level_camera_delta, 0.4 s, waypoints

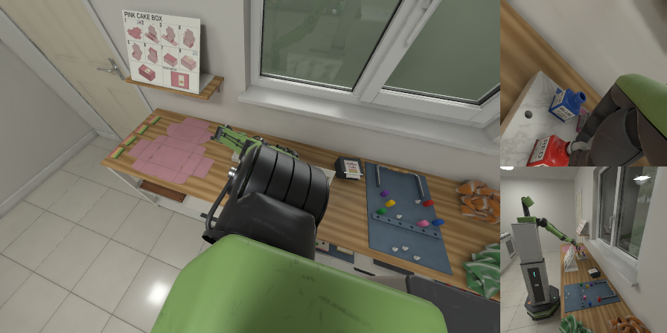R -44 745 640, 27 96 -9, 42 -3 91, 1, tips 15 36 124, 16 58 126, 7 45 66, -10 42 59. Base. Head -72 56. Camera 1604, 0 83 56, 100 0 0

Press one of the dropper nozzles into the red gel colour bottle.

R500510496499497501499t501507498i501492498m500500500r500500500 B500500500 E502500
